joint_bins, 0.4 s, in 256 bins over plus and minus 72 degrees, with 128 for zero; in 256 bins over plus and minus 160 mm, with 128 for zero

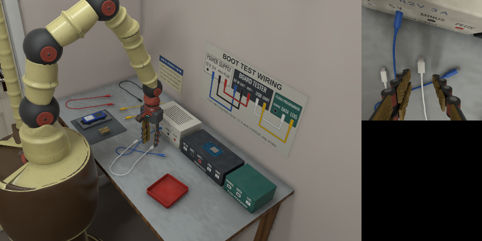R joints -6 12 38 107 -1 22 -21, 473 50 57, 0 0 -100, 47 -89 0, 42. Torso joints 239. Base. Camera -38 -1039 1065, 42 69 -59, 88 -47 8

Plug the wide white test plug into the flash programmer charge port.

128 133 131 125 128 122 128 60 128 128 128 128
